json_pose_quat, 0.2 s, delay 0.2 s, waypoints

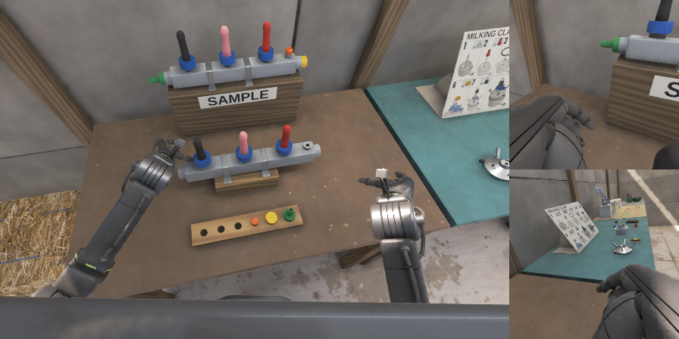R 428 -309 187, 73 15 -67, 21 -98 0, 60, tips 13 -11 103, 13 88 104, 5 37 62, -9 34 55, -18 32 51. L 533 216 152, 52 -42 -74, -62 -78 0, 42, tips 3 -1 103, 13 -75 105, 5 -36 62, -8 -33 54, -18 -33 47. Base. Head 1 58. Camera 117 4 711, 53 1 -85, 1 -100 0
{"right": {"position": [0.428, -0.309, 0.187], "rotation": [0.043, -0.908, -0.095, -0.405], "gripper": 0.060, "thumb": [0.013, -0.011, 0.103], "index": [0.013, 0.088, 0.104], "middle": [0.005, 0.037, 0.062], "ring": [-0.009, 0.034, 0.055], "little": [-0.018, 0.032, 0.051]}, "left": {"position": [0.533, 0.216, 0.152], "rotation": [0.120, 0.882, -0.307, 0.337], "gripper": 0.042, "thumb": [0.003, -0.001, 0.103], "index": [0.013, -0.075, 0.105], "middle": [0.005, -0.036, 0.062], "ring": [-0.008, -0.033, 0.054], "little": [-0.018, -0.033, 0.047]}, "base": [0.000, 0.000, 0.000], "head": [0.014, 1.010]}

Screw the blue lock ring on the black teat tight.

{"right": {"position": [0.431, -0.311, 0.185], "rotation": [0.044, -0.909, -0.095, -0.404], "gripper": 0.061, "thumb": [0.013, -0.010, 0.103], "index": [0.013, 0.089, 0.104], "middle": [0.005, 0.036, 0.062], "little": [-0.017, 0.032, 0.052]}, "left": {"position": [0.489, 0.205, 0.151], "rotation": [0.120, 0.880, -0.297, 0.350], "gripper": 0.038, "thumb": [0.013, -0.003, 0.104], "index": [0.012, -0.075, 0.105], "ring": [-0.008, -0.034, 0.055], "little": [-0.017, -0.033, 0.050]}, "base": [0.000, 0.000, -0.001], "head": [0.003, 1.008]}
